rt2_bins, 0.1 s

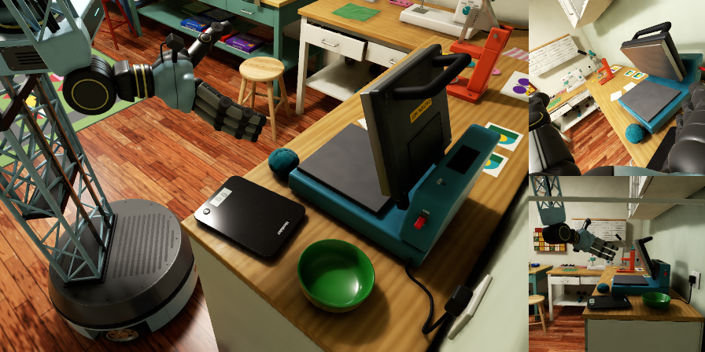R 551 -318 316, 97 21 -13, 13 -89 -43, 152, tips 0 -119 156, 30 118 160, 0 118 160, -30 118 160. Camera 504 -960 668, 9 71 -70, 99 -14 -1

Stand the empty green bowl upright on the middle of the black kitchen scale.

0 129 124 126 128 132 126 0 128 132 131 128 125 130 128 125 130 128 125 130
